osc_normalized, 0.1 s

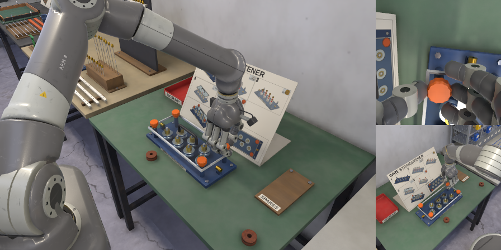R 602 177 92, 0 0 -100, -97 -24 0, 27, tips 0 -25 176, 30 16 176, 0 25 179, -30 15 176. Base. Camera 161 -420 725, 37 71 -60, 88 -48 -4

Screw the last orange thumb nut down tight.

[0.000, 0.000, 0.000, 0.000, 0.001, -0.347, 0.84, 0.000, 0.000, 0.000, 0.000, 0.000, 0.000, 0.000, -0.015, 0.000, 0.000, 0.000, 0.000, 0.000, 0.000, 0.000]
